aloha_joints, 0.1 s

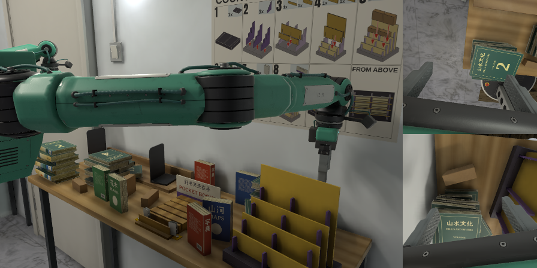R joints 95 59 -99 56 96 -88 69, 664 -617 983, -1 1 -100, -95 -32 0, 95. L joints 135 85 -119 114 -81 102 -151, 442 490 1096, 1 0 -100, 0 -100 0, 110. Torso joints 628. Base. Camera -147 -945 1283, 70 67 -24, 69 -73 -1
[2.349, 1.485, -2.076, 1.987, -1.408, 1.782, -2.638, 1.00, 1.659, 1.022, -1.732, 0.977, 1.667, -1.530, 1.197, 0.87, 0.628, 0.000, 0.000, 0.000]

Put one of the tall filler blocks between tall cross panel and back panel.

[2.351, 1.484, -2.075, 1.986, -1.405, 1.786, -2.638, 1.00, 1.579, 0.959, -1.757, 0.870, 1.700, -1.437, 1.093, 0.87, 0.627, 0.000, 0.000, 0.000]
